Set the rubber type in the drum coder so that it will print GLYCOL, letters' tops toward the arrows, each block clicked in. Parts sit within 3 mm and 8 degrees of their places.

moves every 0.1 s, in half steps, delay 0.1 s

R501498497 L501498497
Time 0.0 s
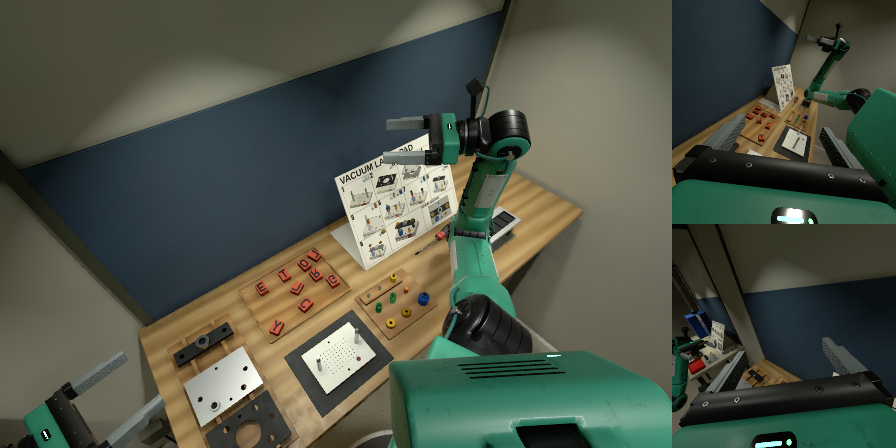C547 R521592391402511515516504599110e586676401 L422632294561516578579487441110e419702210

R501494497 L501496497
R501486497e500488500 L501486497e500488500
R502474495e499478498 L501474497e500476500
R502462495e497466499 L500462496e503464501
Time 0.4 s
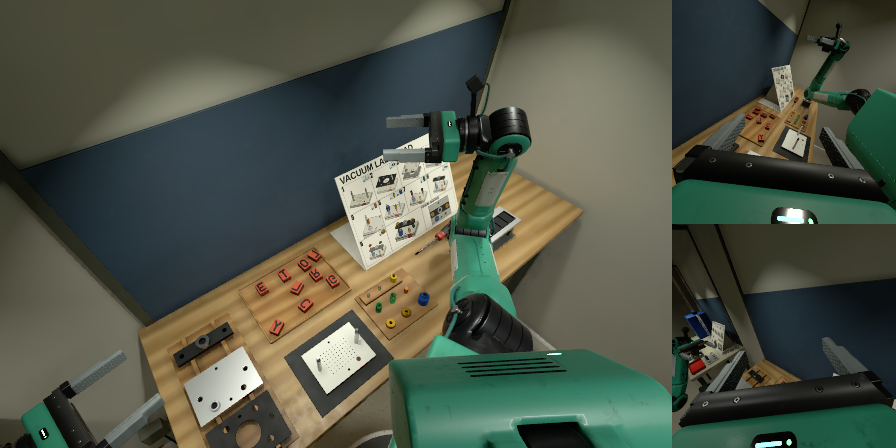C547 R521590391402511515516504599110e586675401 L422630294561516578579487441110e419701210

R502454495e500456500 L502456495e501458502
R501444497e505446502 L501446497e495450502
R501446497e505448502 L501446497e495450502
R501452497e503454501 L501452497e498454501
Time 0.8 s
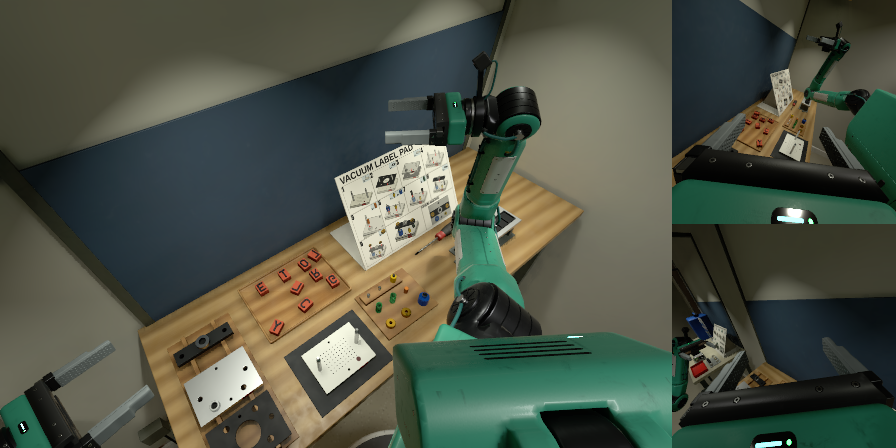C547 R522580391402511515516504599110e586665402 L422620294561516578579487441110e419692211

R500456496e500460500 L501456497e501458502
R500456496e500460500 L501456497e501458502
R500454496e500458500 L500454496e500458500
R502454495e500458500 L502456495e500458500
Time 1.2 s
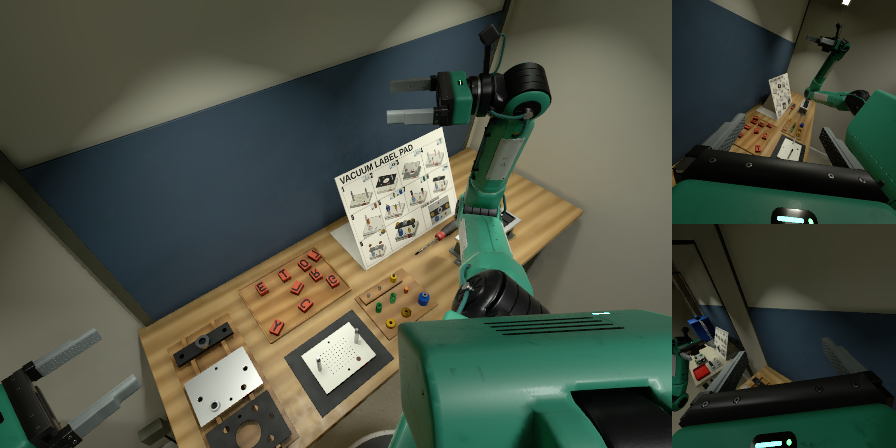C547 R521571391402511515516504599110e587656402 L422611294561516578579487441110e418682211

R502458495e497462499 L502460495e502460499
R501456497e500460500 L501456497e501458502
R501456497e500458500 L501456497e499456503
R500456496e500460500 L501458497e500458500
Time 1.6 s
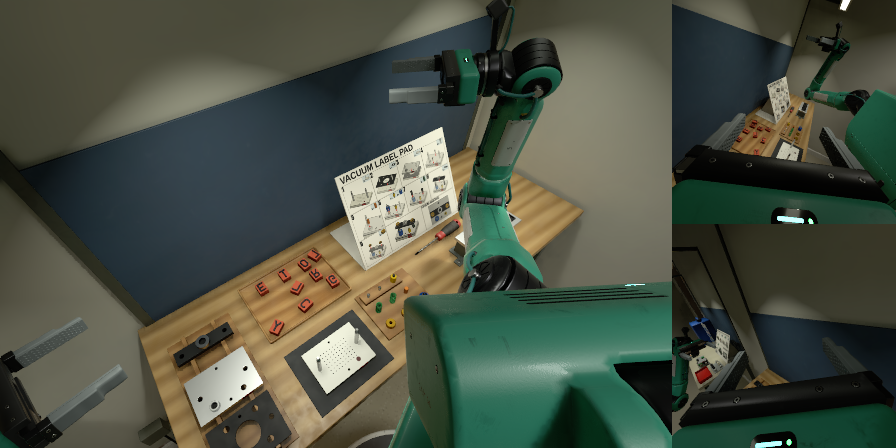C547 R522561391402511515516504599110e587647402 L422602294561516578579487441110e418673211

R500458496e497462499 L501458497e502460499
R500456496e499460498 L500456496e501458502
R503454497e500458500 L500456496e501458502
R503458497e497462499 L501460497e502460499
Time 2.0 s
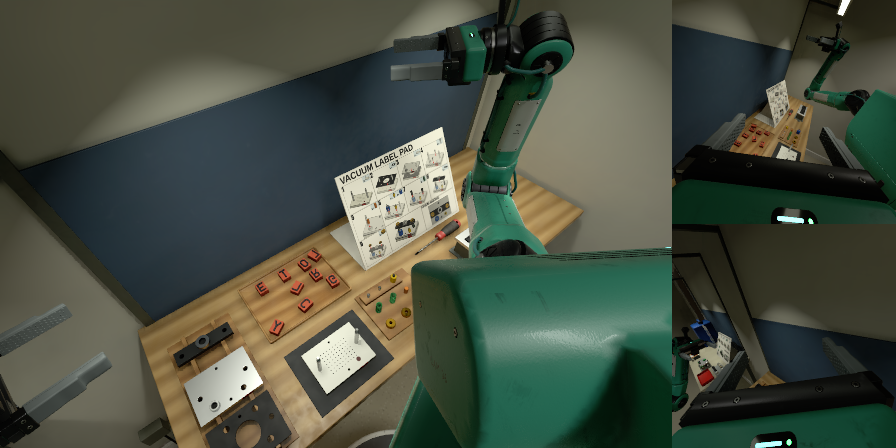C547 R521553391402511515516504599110e587638402 L422593294561516578579487441110e418664211

R502468495e492472497 L501468497e505464498
R500480496e494484496 L501480497e505478498
L500490496
hold
